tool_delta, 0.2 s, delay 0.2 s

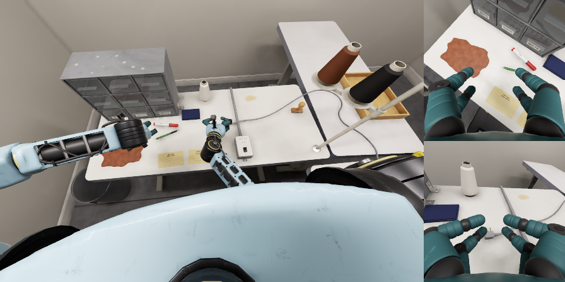R 33 602 398, 16 42 89, 98 -17 -10, 24, tips 19 -20 109, 19 20 109, -19 21 131, -19 -21 131. L -286 528 273, -35 84 41, 76 0 65, 68, tips 18 42 131, 19 -42 131, -19 -42 131, -19 42 131. Base. Head -12 65. Camera 715, 0 90 43, 100 0 0

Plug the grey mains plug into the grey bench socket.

R459483515501499500499t500500500i500500500m500500500r500500501 L500500500500500500499i500500500m500500500r500501500 B500500500
